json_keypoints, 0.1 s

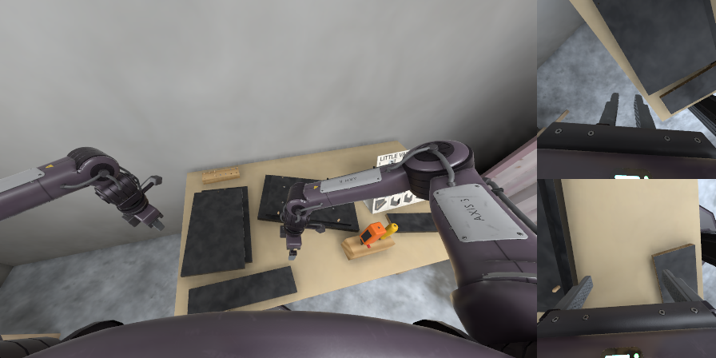R 394 -83 874, 0 0 -100, -100 1 0, 110. L 404 382 1004, 0 0 -100, -49 -87 0, 24. Base. Head 0 50. Camera 133 4 1572, 64 0 -77, 0 -100 0
{"right": {"points": [394.0, -83.0, 993.5, 459.0, -84.1, 873.5, 329.0, -82.7, 873.5]}, "left": {"points": [403.7, 381.6, 1124.4, 393.4, 362.5, 1004.3, 415.0, 400.8, 1004.4]}, "base": [0.0, 0.0, 0.000], "head": [-0.001, 0.871]}

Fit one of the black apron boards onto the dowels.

{"right": {"points": [394.4, -83.9, 993.3, 459.4, -84.9, 873.3, 329.5, -83.5, 873.3]}, "left": {"points": [404.5, 380.5, 1124.5, 393.9, 361.8, 1004.4, 415.5, 400.1, 1004.6]}, "base": [-49.8, 29.7, 0.067]}
